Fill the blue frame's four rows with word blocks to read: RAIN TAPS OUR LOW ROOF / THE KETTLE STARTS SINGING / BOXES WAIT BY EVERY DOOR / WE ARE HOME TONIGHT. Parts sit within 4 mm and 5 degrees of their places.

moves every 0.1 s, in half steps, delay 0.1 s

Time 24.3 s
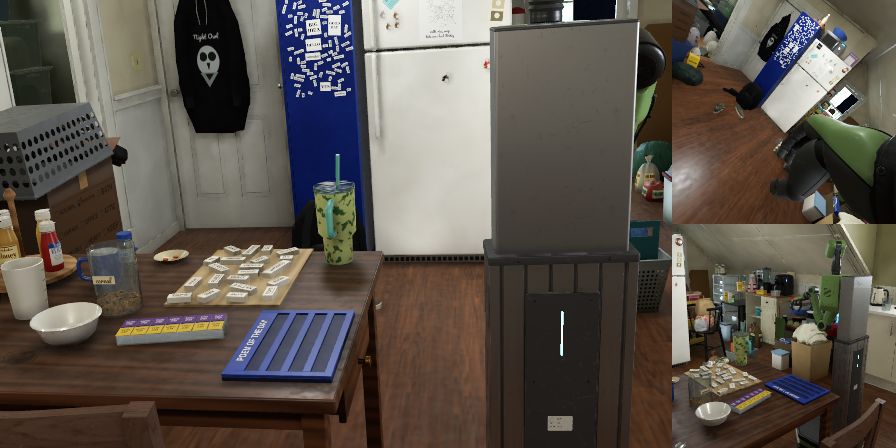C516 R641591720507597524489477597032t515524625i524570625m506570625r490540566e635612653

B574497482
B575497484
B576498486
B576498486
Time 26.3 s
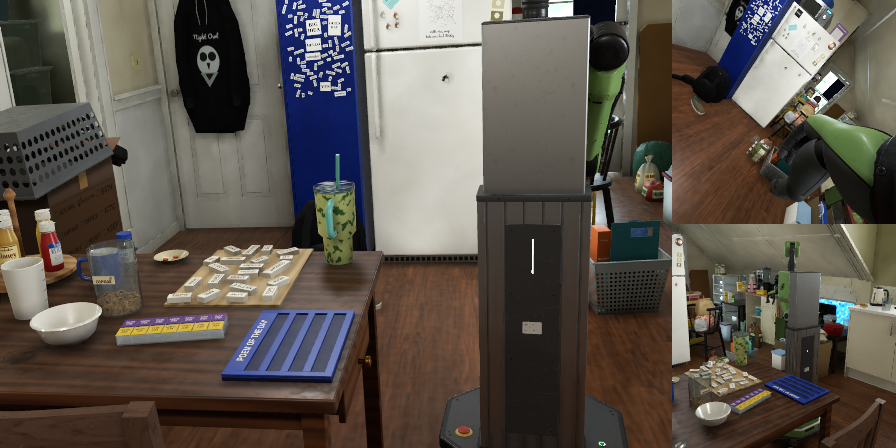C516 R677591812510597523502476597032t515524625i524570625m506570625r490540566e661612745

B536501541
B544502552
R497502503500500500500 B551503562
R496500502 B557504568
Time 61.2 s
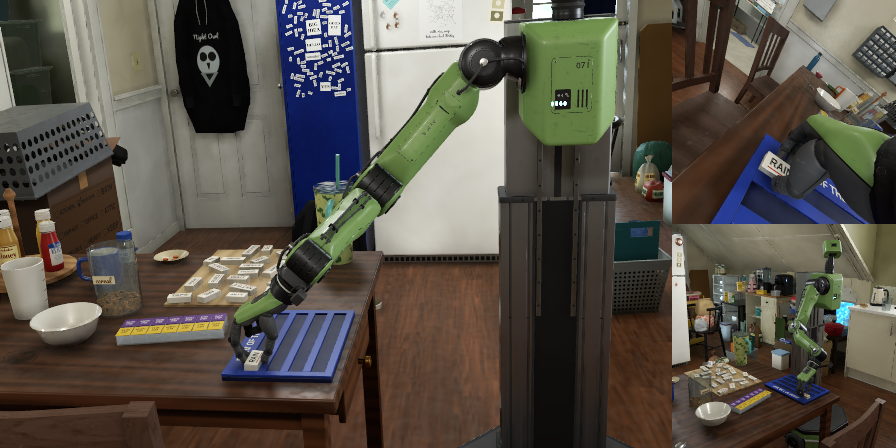C516 R448658567493600503401492515022t516529624i524565625m506565625r490544555e513595625

hold
hold
hold
hold
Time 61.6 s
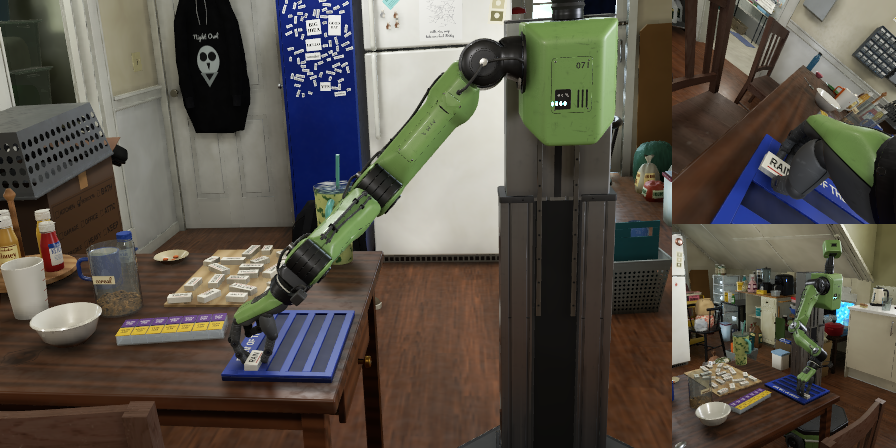C516 R448658567493600503401492515022t516529624i524565625m506565625r490544555e513595625

hold
R500500500500500500500t501508498i500496499m500495498
Rt500502500i500499500m500499500
Rt500499500i500501500m500501500
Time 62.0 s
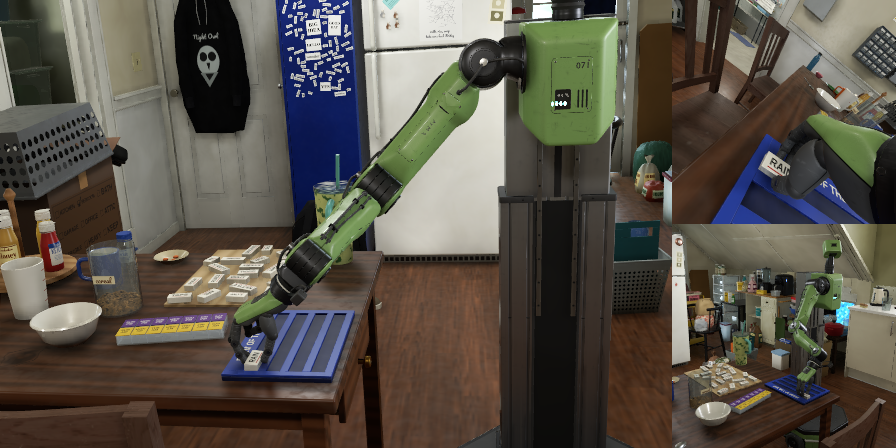C516 R447658567493600503401492515022t516529624i524565625m507565625r490544555e513595625

Rt500498500i500502500m500502500
Rt500497500i500503500m500503500
hold
hold
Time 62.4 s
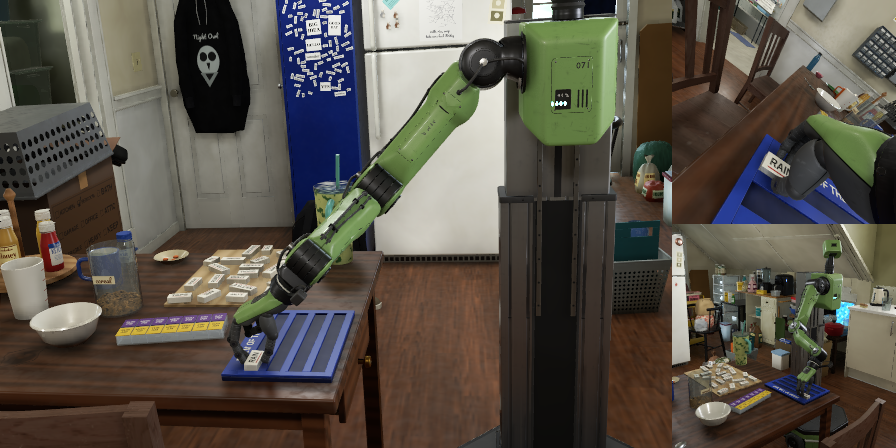C516 R447658567493600503401492515026t515527624i524568625m507568625r490544555e513595624

Rt500497500i500499500
Ri500499500
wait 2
R501496499
R501490499
R501480499501500501500
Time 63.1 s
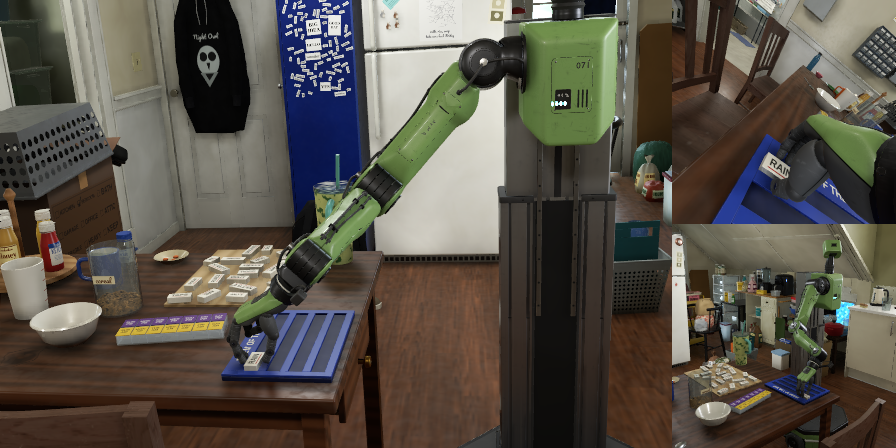C516 R448658567493600503401492515029t515525624i524568625m507569625r490544555e513595624

R500468500502500504500r500499502
R501456501503500505500i500501500r500498506
R507450498503500505500r500497506
R536454484501498501500r500498506
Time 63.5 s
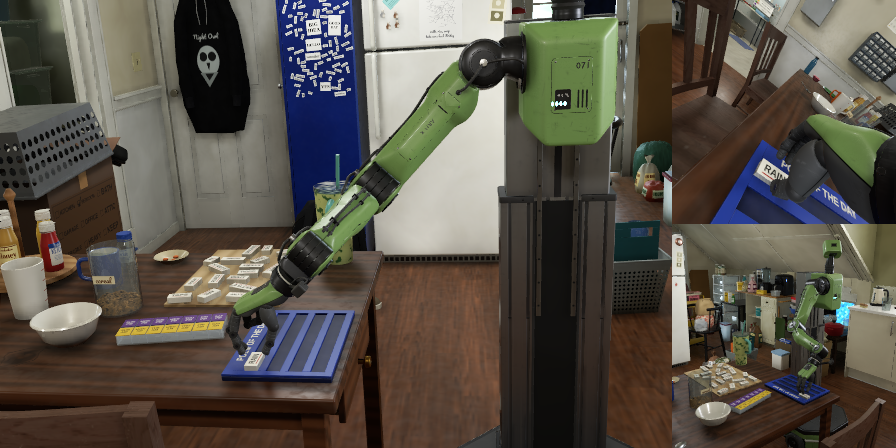C516 R448652567490599505402489515030t515524624i524568625m507569625r490542558e512593626

R568464470497496497500r500499505
R594482464494492492500
R604498465492492490500
R607506467491492486500r500500501
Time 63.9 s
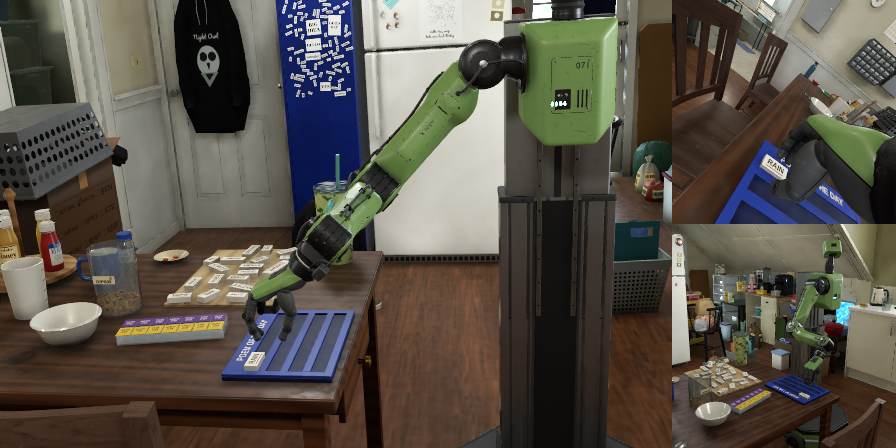C516 R462645561491600502401491511030t515524624i524569625m507569625r490540565e514596629

R607506470491492486500t500501500
R609502474488492486500
R611500479486494485500
R611498484488494484500
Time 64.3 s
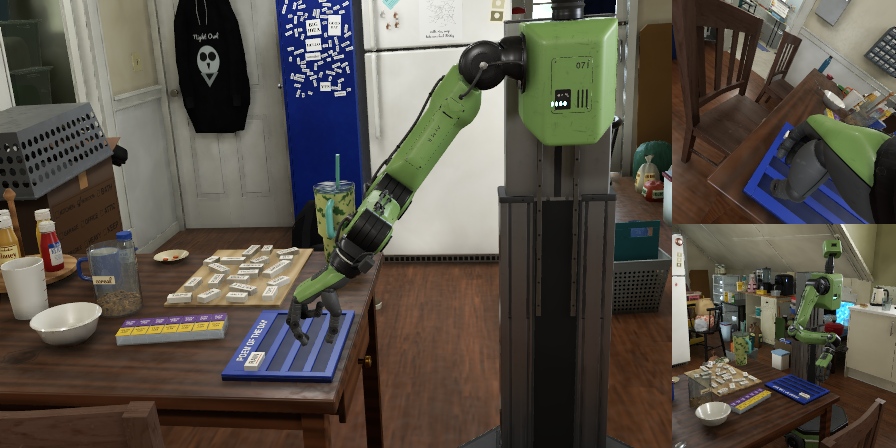C516 R482645556499600495400500507030t515524624i524569625m507569625r490540566e520601630

R611494487488494484500
R610490491486496482500
R610486494486496482500
R610482500486496482500
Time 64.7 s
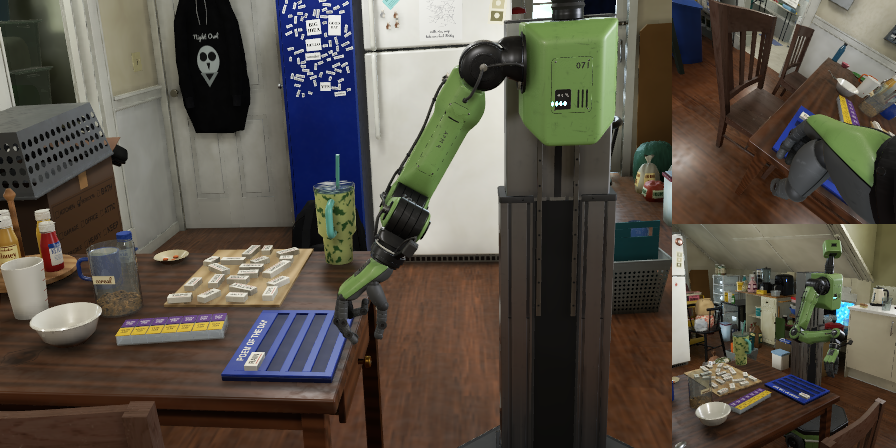C516 R504644553511598486401511503029t515525624i524569625m507569625r490540566e529607633

R609476504485498481500
R608472508485500481500
R605466511485500478500
R604462516485500478500
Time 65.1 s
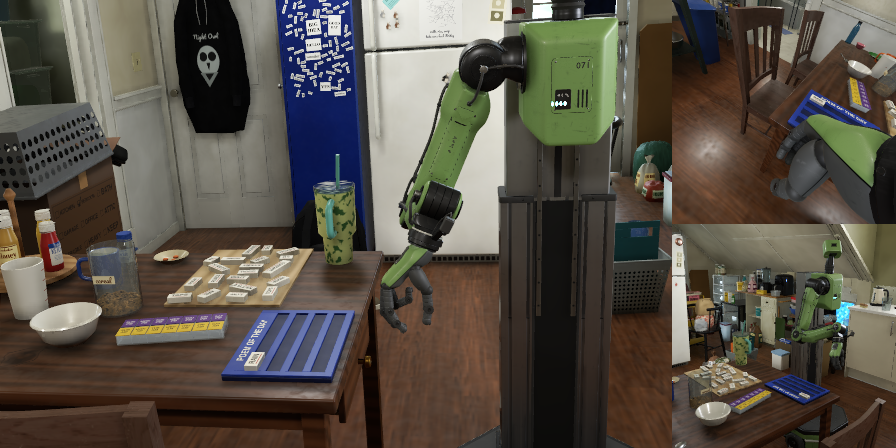C516 R529638555525594475403526499029t515525624i524569625m507569625r490540566e543614637

R597458520485502478500
R579462520485502481500
R559468515489502485500
R534482510
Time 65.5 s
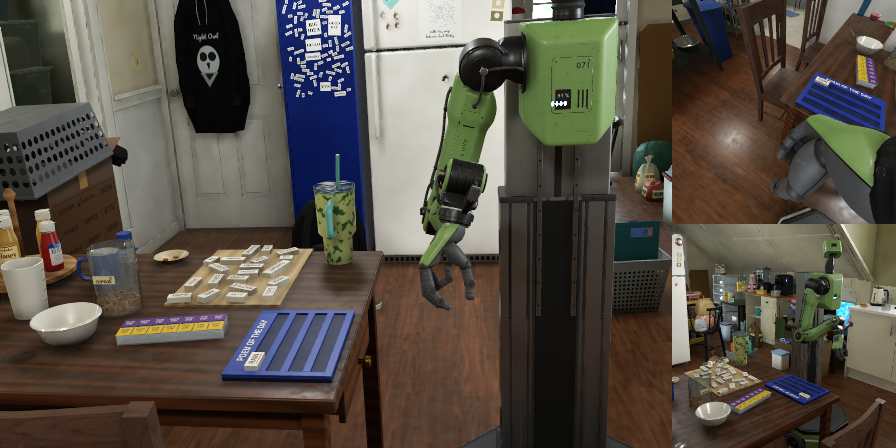C516 R546630558536587466407537497029t515525624i524569625m507569625r490540566e552616640

R514494502498500496500
hold
hold
hold
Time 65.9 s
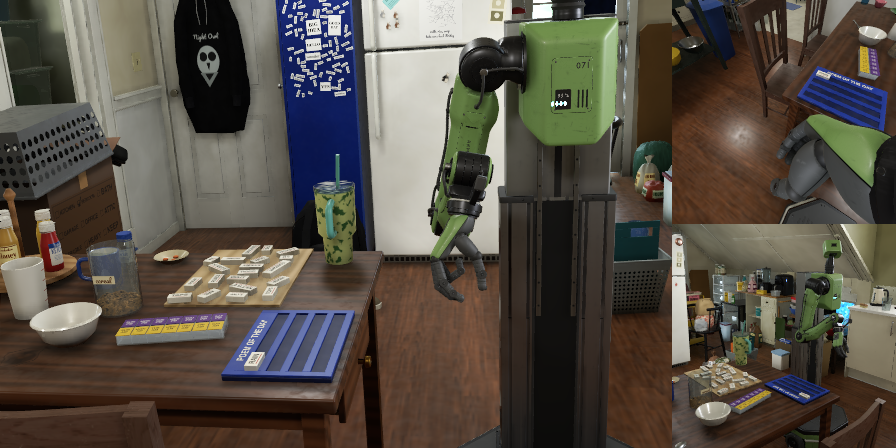C516 R550628559539584463409541497029t515525624i524569625m507569625r490540566e556617640

hold
hold
R500502500
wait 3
B500500498
B500500492
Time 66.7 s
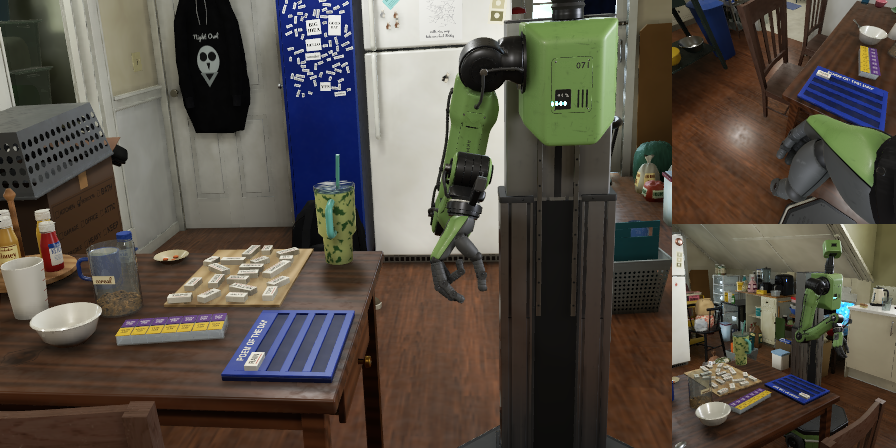C516 R550628559539584463409541496029t515525624i524569625m507569625r490540566e556617640

B500500483
B500500473
R499500502 B500500464
B500500455
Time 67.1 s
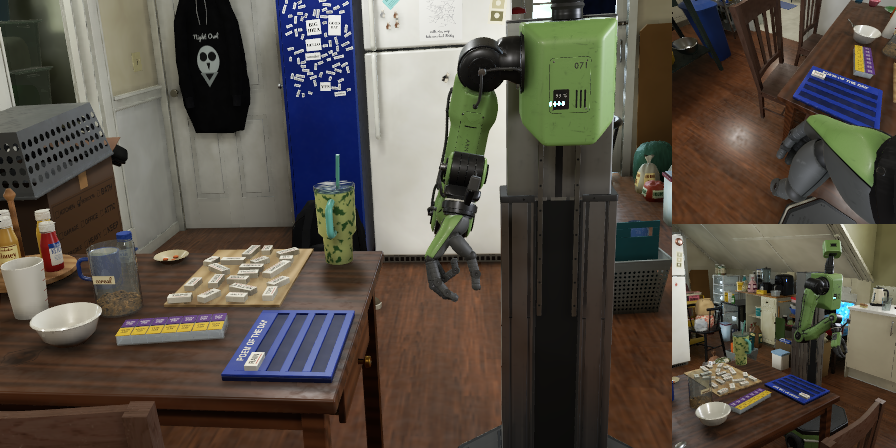C516 R547628562538584462409541500029t515525624i524569625m507569625r490540566e556617643

B500500447
B500500440
B500500434
B500500429
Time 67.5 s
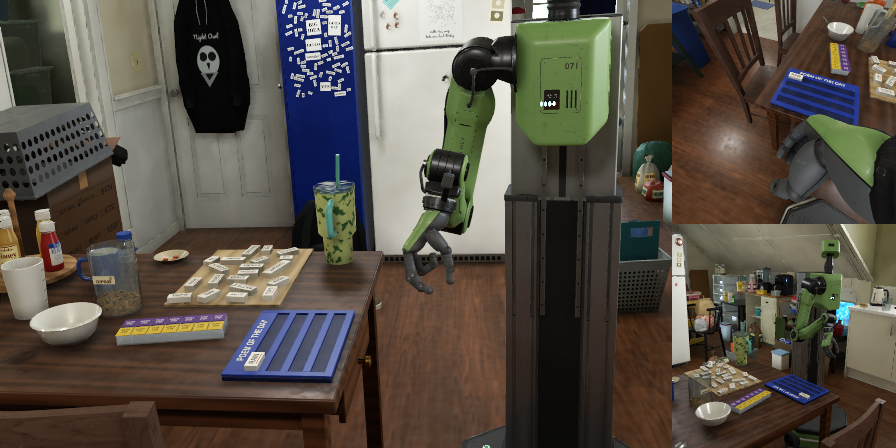C516 R536628573532584457410541513029t515525624i524569625m507569625r490540566e556617652

R499500502 B500500424
B500500419
B500500416
B500500414
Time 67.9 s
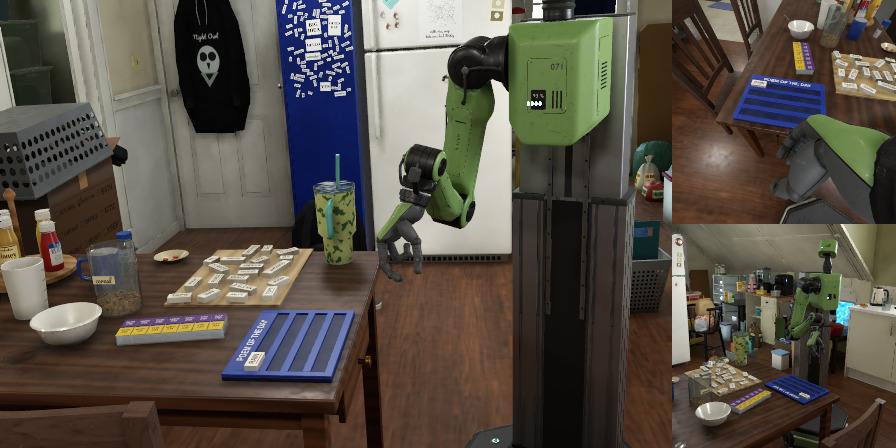C516 R523628592522585451415541532029t515525624i524569625m507569625r490540566e560617665

B500500413
R500498500500502500500 B500500412
B500500413
R500500500 B500500416
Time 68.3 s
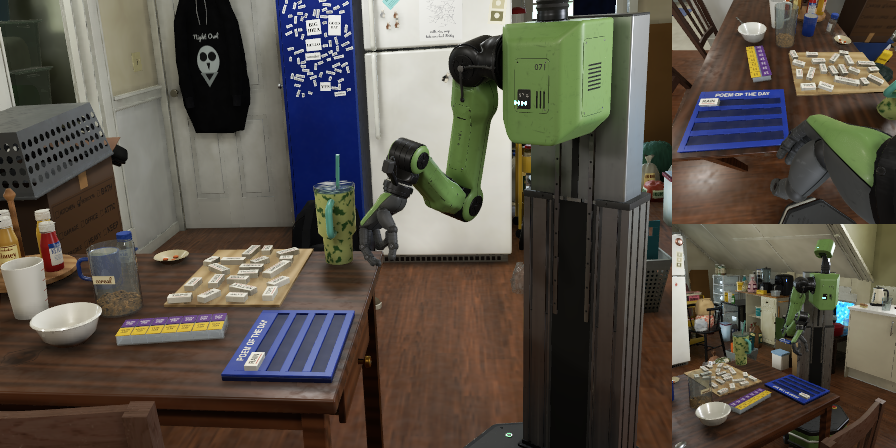C516 R512628619507584447427541555029t515525624i524569625m507569625r490540566e569617681

B500500419
B500500423
B500500428
B500500434
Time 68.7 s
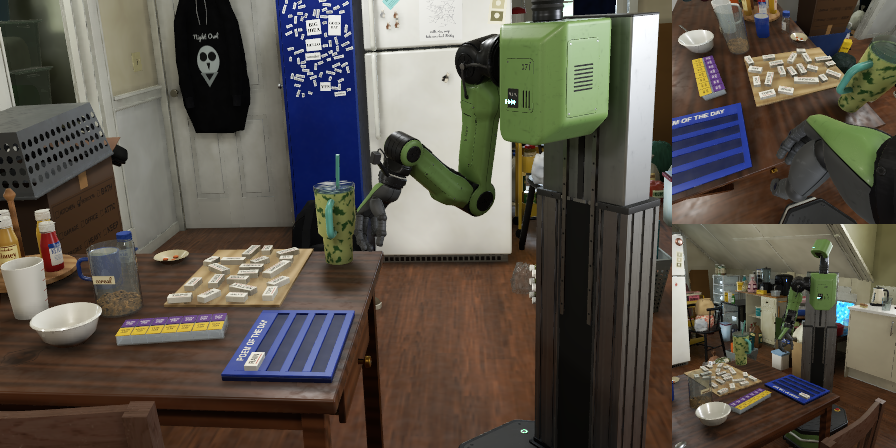C516 R510628641496584447440541569029t515525624i524569625m507569625r490540566e576617689

B500500440
B500500447
B500500456
R499500498500498500500 B500500465
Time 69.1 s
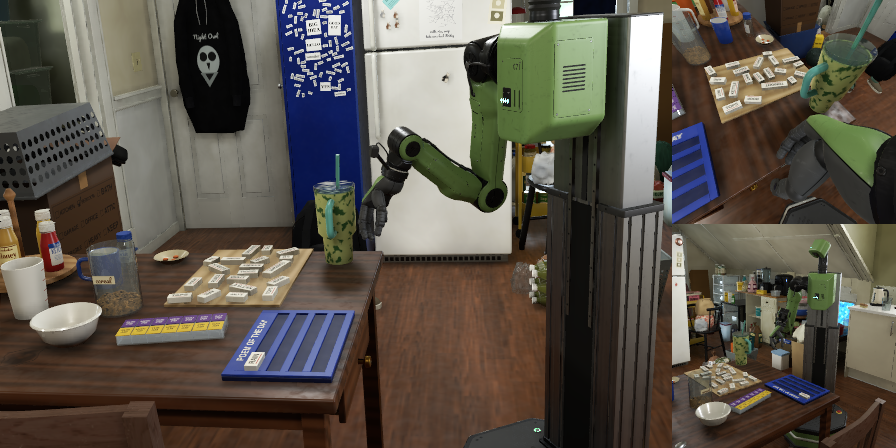C516 R511628660487584448453541578029t515525624i524569625m507569625r490540566e585617695

B500500473
B500500482
R499498498
B505500504
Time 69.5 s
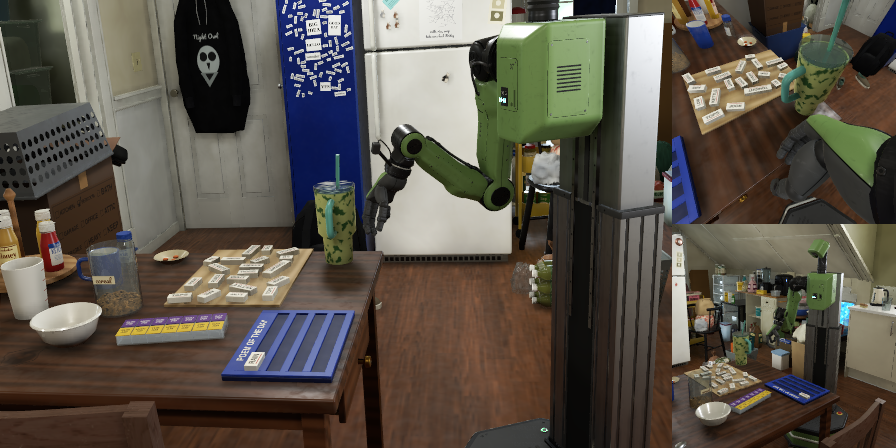C516 R513628668483584449459541581029t515525624i524569625m507569625r490540566e589617697

B515500519
B529501535
B542502550
R492504497 B552503561
